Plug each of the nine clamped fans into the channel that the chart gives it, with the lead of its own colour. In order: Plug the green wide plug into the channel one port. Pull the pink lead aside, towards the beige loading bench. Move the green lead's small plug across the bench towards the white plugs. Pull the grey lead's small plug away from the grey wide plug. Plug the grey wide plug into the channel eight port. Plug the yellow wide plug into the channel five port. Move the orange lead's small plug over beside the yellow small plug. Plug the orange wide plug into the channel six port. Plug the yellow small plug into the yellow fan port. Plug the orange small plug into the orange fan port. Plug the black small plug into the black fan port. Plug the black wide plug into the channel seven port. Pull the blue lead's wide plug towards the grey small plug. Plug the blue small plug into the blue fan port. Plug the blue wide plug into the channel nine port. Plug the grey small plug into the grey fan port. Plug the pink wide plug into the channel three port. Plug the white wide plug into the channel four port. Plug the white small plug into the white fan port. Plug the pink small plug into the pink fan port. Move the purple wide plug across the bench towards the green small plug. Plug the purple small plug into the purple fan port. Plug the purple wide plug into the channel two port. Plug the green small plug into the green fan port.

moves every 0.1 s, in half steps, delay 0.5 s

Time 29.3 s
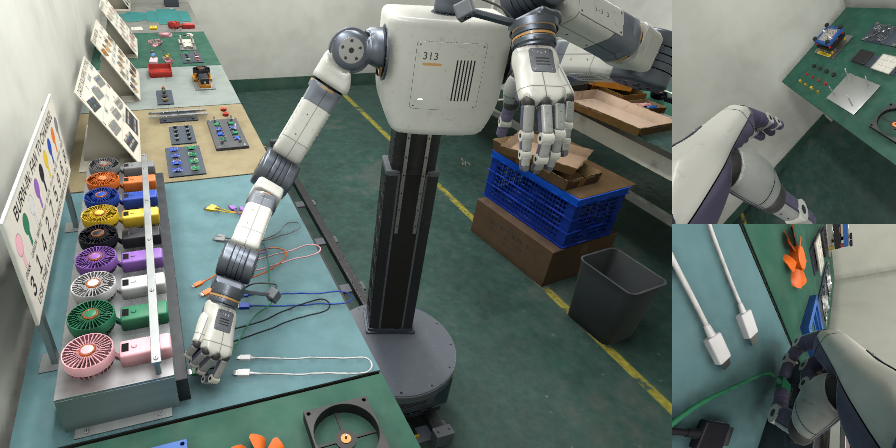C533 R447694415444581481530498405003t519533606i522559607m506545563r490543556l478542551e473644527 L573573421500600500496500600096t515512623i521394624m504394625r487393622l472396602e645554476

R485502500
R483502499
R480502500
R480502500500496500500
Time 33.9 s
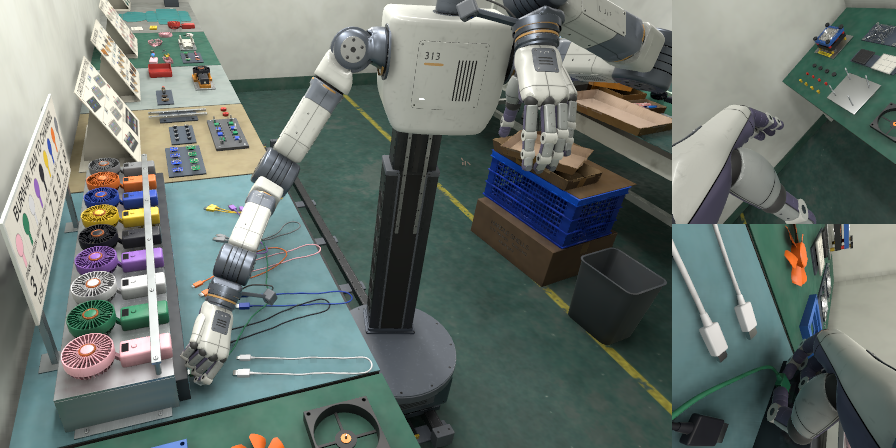C533 R445694414442579479532498405003t520534606i518560608m506545563r489542555l478542551e473644526 L574573421499600500496500600096t515512623i521394624m504394625r487393622l472396602e645554476

Rt500494500i499505499l501500500
Rt499492500i499507500m500499505r500497503l501500503
Rt498496500i499505500m500499506r501498508l501499504
Ri500502500m500500506r501499509l501498506
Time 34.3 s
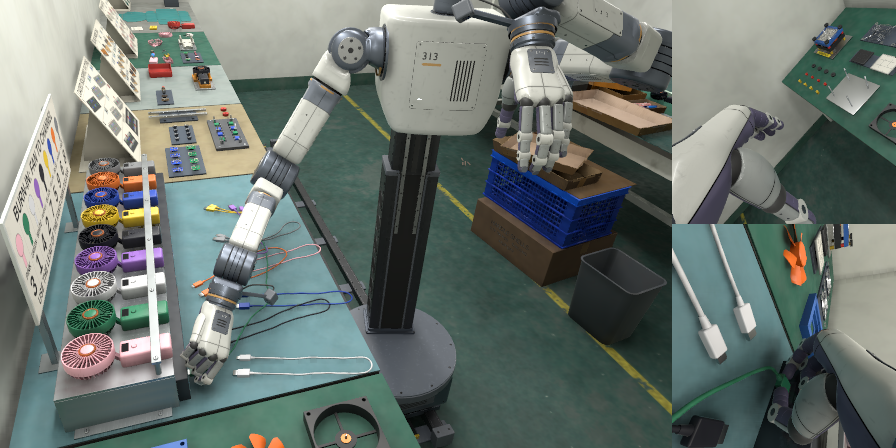C533 R445694414443580480531498405004t519534606i518560608m506545563r489542555l478542551e474644526 L573574421500600500496500600096t515512623i521394624m504394625r487393622l472396602e644554476

Rm500500506r500502510l501499503
Rm500500505r500502509
Rr500502509l500500502
Rm500500502
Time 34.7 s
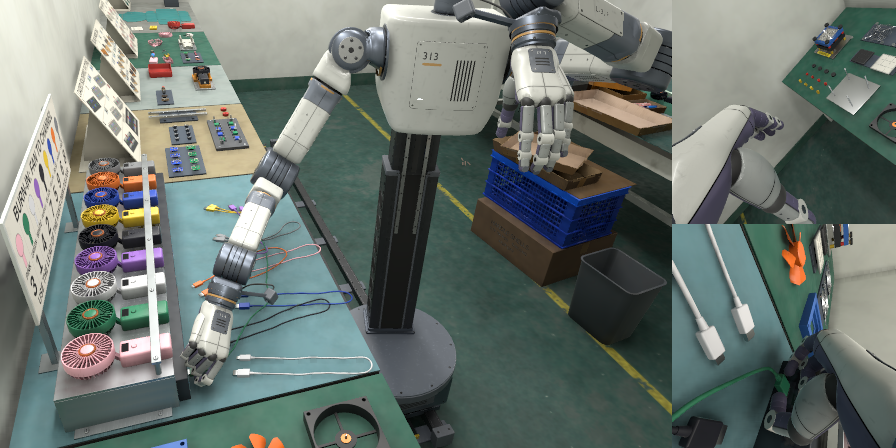C533 R445694414444580481530498405014t519526606i517567608m506544565r489540556l478542552e474644526 L573574421500600500496500600096t515512623i521394624m504394625r487393622l472396602e644554476

hold
Rr500500502l500500501
Rr500501500
Rr500499500l501499501
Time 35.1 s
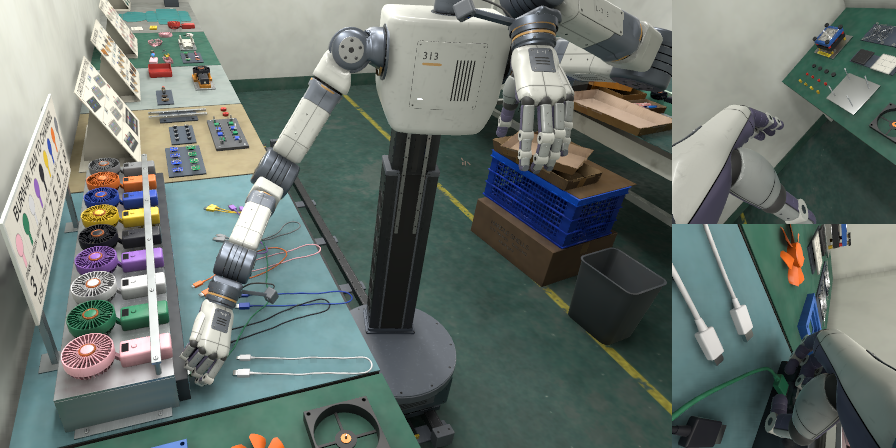C533 R445693414444580480530498405014t518526606i517568608m506544573r490540567l478540556e474644526 L573573421500600500496500600096t515512623i521394624m504394625r487393622l472396602e645554476

R500510500504500502500r500499499
R507514505503498508500r500499499
R510516507504496511500t500505500i501495500r500500496
R508512506
Ri500495500r500500497
R502500501t500502500i500495500
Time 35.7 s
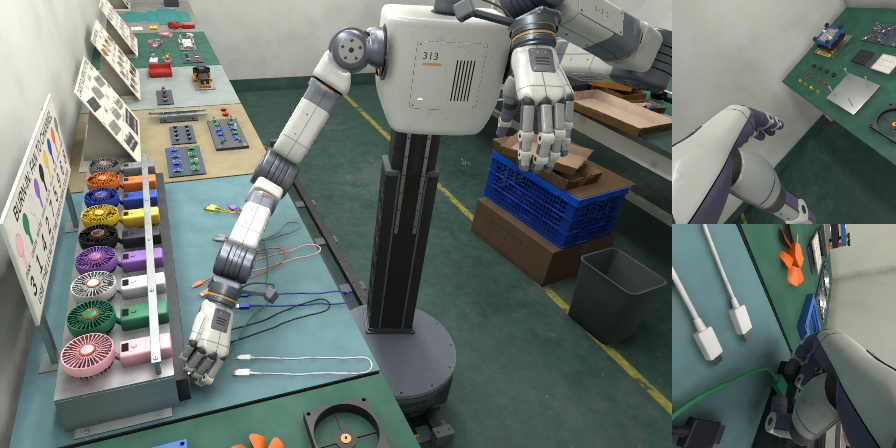C533 R445693414444580480530497405014t518526606i517568608m506544574r490540571l479539559e474644526 L573574421500600500496500600096t515512623i521394624m504394625r487393622l472396602e645554476

Ri500495500
Rt500502500i500497500
Ri500501500
Rt500506497i501493496m500500499r500500498l500500499
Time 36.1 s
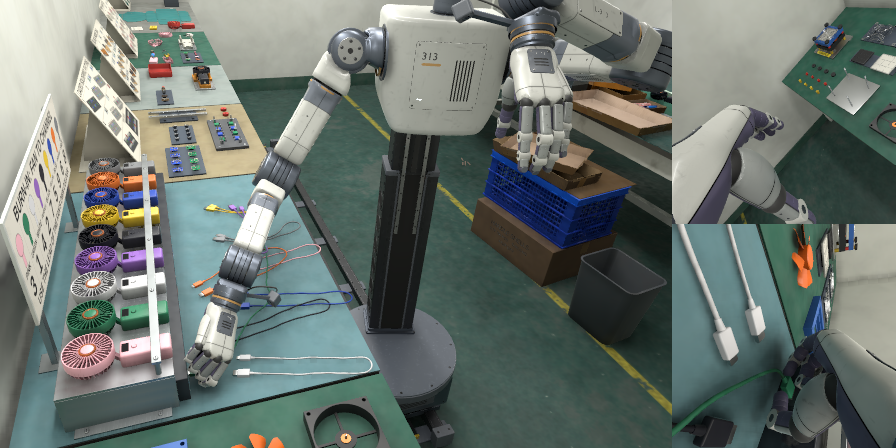C533 R446695415440577480532501405008t518530606i518563608m506544574r490540567l479539559e475645527 L573574420500600500496500600096t515512623i521394624m504394625r487393622l472396602e644554476

Rt501513493i503486492m500500497r500500497l500500497
Rt502517490i504481488r500500497
Rm500500497r500500497l501500497
Rt502518490i503480488m500500497r500500497
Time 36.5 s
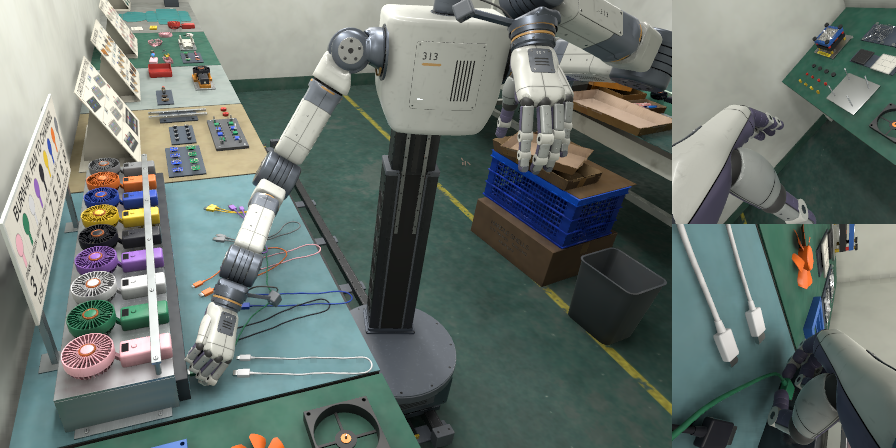C533 R447695414440578480532501405005t518532607i518560608m506544574r490540566l479539559e475645527 L573574421500600500496500600096t515512623i521394624m504394625r487393622l472396602e645554476

Rm500500497r500500497l501501498
Rt502518489i504480487m500500497r500500497l500501498
hold
Rt502519489m500500497r500501497l500500498
R494504499
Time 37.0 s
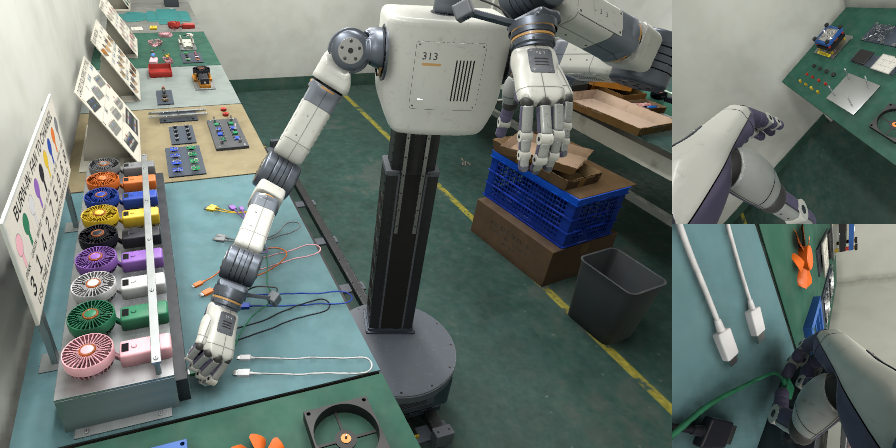C533 R446695414440578480532501405003t518533606i519560608m506544571r490540563l479539556e475645527 L573574421500600500496500600096t515512623i521394624m504394625r487393622l472396602e645554476

R487504499m500500497l500501498
R483506499m500501498r499501499
R479506498499500502500
R477504499499494502500
R477504503500488500500m500500499r500501499l500501500
